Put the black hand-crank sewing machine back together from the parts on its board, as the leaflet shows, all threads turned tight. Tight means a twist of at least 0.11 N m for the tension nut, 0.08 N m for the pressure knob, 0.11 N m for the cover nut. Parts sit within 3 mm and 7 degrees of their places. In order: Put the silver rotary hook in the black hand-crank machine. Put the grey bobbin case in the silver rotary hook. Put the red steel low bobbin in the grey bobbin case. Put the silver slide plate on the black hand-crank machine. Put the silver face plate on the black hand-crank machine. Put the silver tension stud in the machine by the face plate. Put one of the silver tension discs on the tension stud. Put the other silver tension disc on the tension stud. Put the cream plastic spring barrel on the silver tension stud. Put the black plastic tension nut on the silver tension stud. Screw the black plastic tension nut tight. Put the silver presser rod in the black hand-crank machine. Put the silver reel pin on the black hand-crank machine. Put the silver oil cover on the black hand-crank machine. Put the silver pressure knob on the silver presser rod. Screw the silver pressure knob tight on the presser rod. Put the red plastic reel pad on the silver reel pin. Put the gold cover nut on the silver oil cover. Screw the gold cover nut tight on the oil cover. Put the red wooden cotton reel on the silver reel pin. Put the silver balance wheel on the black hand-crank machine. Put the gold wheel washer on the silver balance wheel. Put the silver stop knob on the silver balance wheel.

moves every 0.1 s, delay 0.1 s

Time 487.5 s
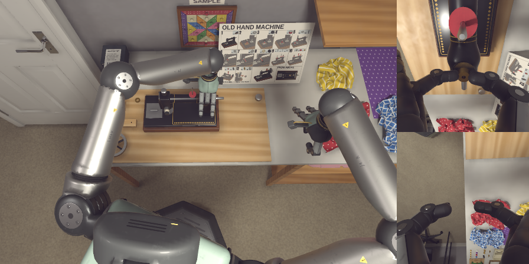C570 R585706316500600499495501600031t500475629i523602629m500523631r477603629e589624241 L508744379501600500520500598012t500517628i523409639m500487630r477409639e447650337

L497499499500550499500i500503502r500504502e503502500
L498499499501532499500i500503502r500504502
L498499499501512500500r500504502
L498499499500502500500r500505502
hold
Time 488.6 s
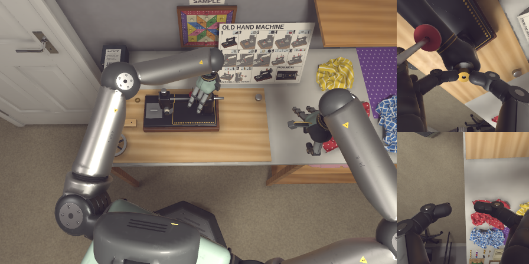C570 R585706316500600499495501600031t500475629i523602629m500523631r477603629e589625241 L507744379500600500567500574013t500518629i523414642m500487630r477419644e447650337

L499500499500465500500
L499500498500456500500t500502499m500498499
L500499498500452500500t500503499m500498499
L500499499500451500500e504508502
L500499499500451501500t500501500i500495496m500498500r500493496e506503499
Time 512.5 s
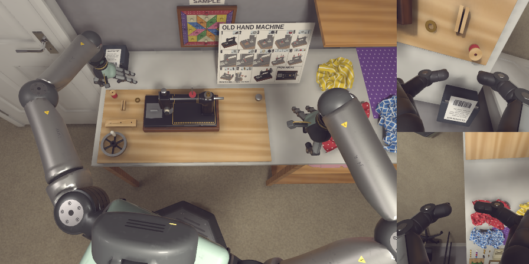C570 R585706316500600499495501600031t500475629i523602629m500523631r477603629e589625241 L397768406502600500403502476039t500529629i523398629m500473631r477402633e383671337

L489529498501493502500
L497522498r500496496
L501510499r500496496
hold
Lr500496496
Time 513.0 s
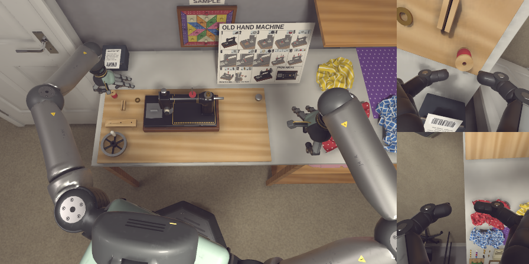C570 R585706316500600499495501600031t500475629i523602629m500523631r477603629e589625241 L393781406500600501405500468039t500529629i523398629m500473631r477402633e383679337

hold
hold
L501499498
L501502497500499500500r500496496
L501507496500498499500
L501510496499498499500
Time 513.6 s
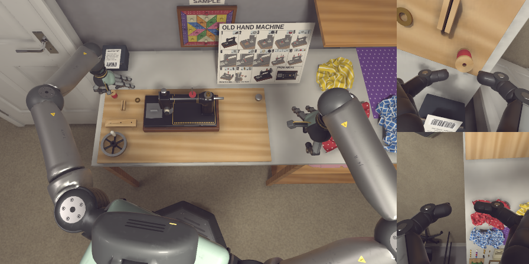C570 R585706316500600499495501600031t500475629i523602629m500523631r477603629e589625242 L393782406500600501406500467039t500529629i523398629m500473631r477402633e383679337

L501511497r500494494
L501512498
L501512498
L501512498r500496496
L501510499
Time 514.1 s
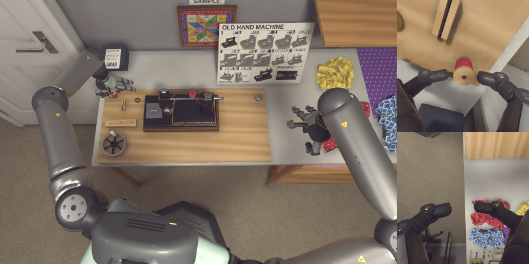C570 R585706316500600499495501600031t500475629i523602629m500523631r477603629e589625242 L393789405501600499406501466039t500529629i523398629m500473631r477401632e384683338

L500508498
L500503498
hold
Lr500496496
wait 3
L502498498r500496496
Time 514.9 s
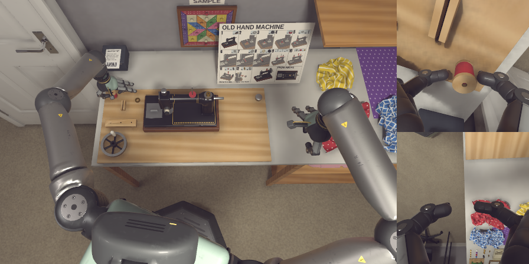C570 R585706316500600499495501600031t500475629i523602629m500523631r477603629e589625241 L393792405501600500406501466039t500529629i523398629m500473631r477402633e385685338

hold
hold
hold
L499499499t500496500m500503500
L498499499t500495500m500505500
Lt500495500
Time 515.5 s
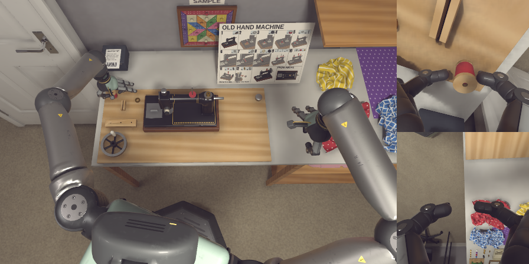C570 R585706316500600499495501600031t500475629i523602629m500523631r477603629e589625242 L393792405501600500406501466036t500528629i523398629m500474630r477402633e385685338

L499498499m500505500
L500498499t500497500m500505500
Lm500505500
Lt500497499m500505500
Lt500501499m500501499
Lt500499498i500502502m500504497r500497497
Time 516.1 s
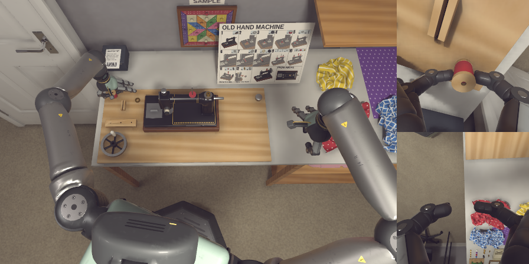C570 R585706316500600499495501600031t500475629i523602629m500523631r477603629e589625242 L393792406501600500406501466025t500523629i523398629m500481631r477402633e385685338

Lt500496498i500506505m500507496r500501500
Lt500495498m500508497r500504503
Lt500494498i500506505m500508497r500504503
Lt500494498i500506505m500509497r500503502
Lt500494498i500507505r500502501
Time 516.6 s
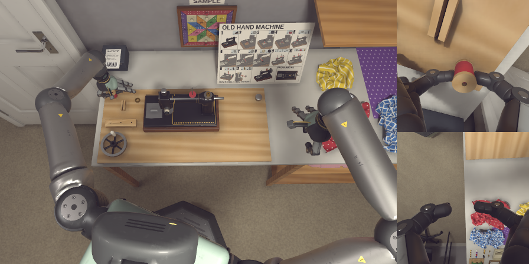C570 R585706316500600499495501600031t500475629i523602629m500523631r477603629e589625242 L393792406501600500406501466023t500523628i523403634m500482630r477409638e385685338

L500497498t500493498i500507505m500510496
L500492498i500506504r500499499
L500485499i500506504
L501478499
L503474499
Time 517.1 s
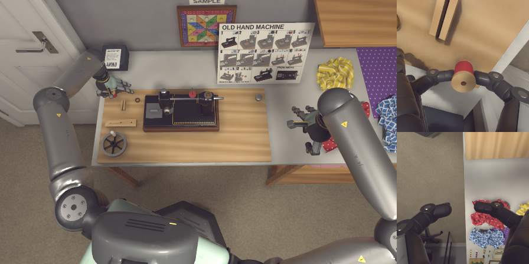C570 R585706316500600499495501600031t500475629i523602629m500523631r477603629e589625242 L393789405501600500406501466022t500522629i523412641m500482630r477416643e384684338

L513470500500504500500
L526467501500509500500
L540464502500512500500
L548464502500513500500
L551464501499514500500
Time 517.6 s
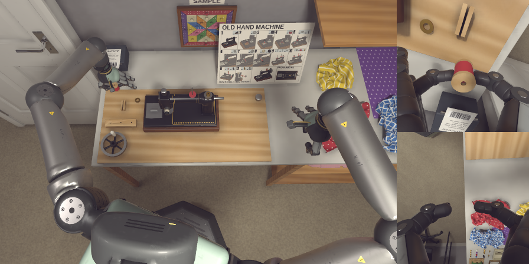C570 R585706316500600499495501600031t500475629i523602629m500523631r477603629e589625242 L403773406501600500403501477022t500522629i523415643m500482630r477416643e385675338

L551464499499515500500
L551463497500515500500
L551462495500515500500
L550461491499517500500e532478505
L549462488499518500500e534471502
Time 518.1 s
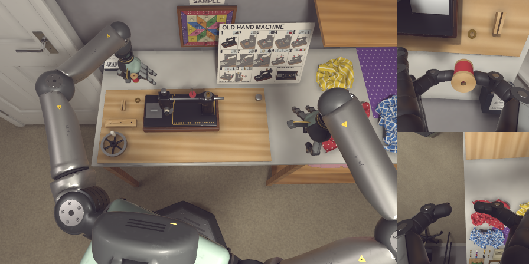C570 R585706316500600499495501600031t500475629i523602629m500523631r477603629e589625242 L430753406501600500400501504022t500522629i523415643m500482630r477416643e397665342

L547462485500518500500e531470499
L547462482500519500500e530470496
L547464480500519500500e532471495
L548467478500520500500e534475495
L549470477499520500500e537476492
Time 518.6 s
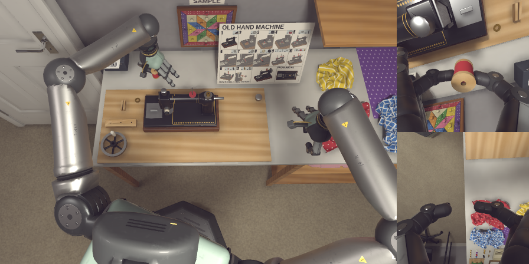C570 R585706316500600499495501600031t500475629i523602629m500523631r477603629e589624241 L456733398500600499408500538022t500522629i523415643m500482630r477416643e412648340

L550472477500520500500e540477491
L552474477500521500500e541481489
L551477477500522500500
L547481479500523500500
L542487481500523500500m500511494
